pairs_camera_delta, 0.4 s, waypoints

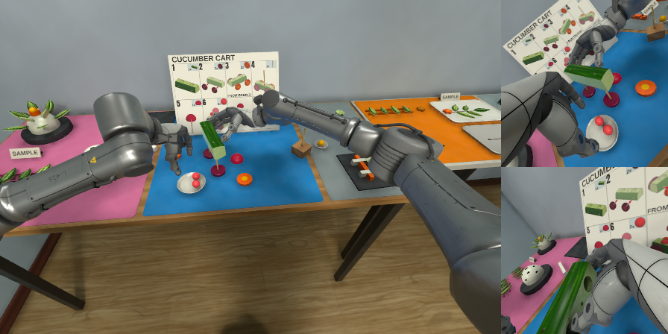R -121 -116 745, -78 62 3, -46 -61 65, 89, tips 10 -1 134, 25 103 136, 7 104 136, -11 99 131. L -183 -17 620, 7 70 71, -16 71 -69, 39, tips 12 -12 134, 16 -89 136, 7 -47 80, -11 -43 71. Base. Camera 556, 0 -71 -71

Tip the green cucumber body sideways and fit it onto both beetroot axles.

R: position x=+3 y=+4 z=-2 rotation rx=+1.8 ry=-2.9 rz=+2.8 grip=-15 thumb thumb_x=-4 thumb_y=+14 thumb_z=+1 index index_x=-1 index_y=-6 index_z=+1 middle middle_x=+0 middle_y=-5 middle_z=+0 ring ring_x=+1 ring_y=-1 ring_z=+0 | L: position x=+0 y=+0 z=+0 rotation rx=+0.0 ry=+0.0 rz=+0.0 grip=-1 thumb thumb_x=+0 thumb_y=+0 thumb_z=+0 index index_x=+0 index_y=+0 index_z=+0 middle middle_x=+0 middle_y=+0 middle_z=+0 ring ring_x=+0 ring_y=+0 ring_z=+0 | base forward=+0 left=+0 turn_left=+0.0
